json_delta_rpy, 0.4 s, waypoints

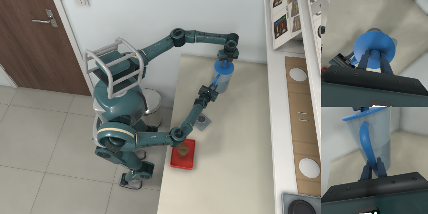R 547 299 115, 42 85 -31, 90 -44 -1, 16. L 592 378 231, 0 0 -100, 96 26 0, 30. Base. Camera 316 -729 1548, -5 50 -86, 99 10 0

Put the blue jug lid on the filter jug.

{"right": {"position": {"x": 1.6, "y": -0.2, "z": -0.2}, "rotation": {"roll": 0.0, "pitch": 0.0, "yaw": -0.2}, "grip": 0.00}, "left": {"position": {"x": 0.9, "y": -0.1, "z": -3.1}, "rotation": {"roll": 0.2, "pitch": 0.0, "yaw": 0.0}, "grip": 0.00}, "base": {"forward": 0.0, "left": -0.1, "turn_left": 0.0}}
